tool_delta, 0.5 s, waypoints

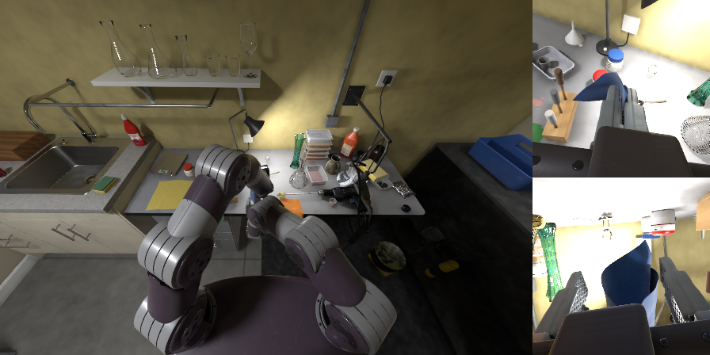R -39 788 550, 2 31 95, -99 12 -2, 79. L -50 571 584, -19 42 89, 98 0 21, 6. Base. Head 0 48. Camera 1688, 1 74 67, 100 -1 0

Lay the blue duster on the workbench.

R493501497500500501499 L500500500500500500497 B500500500
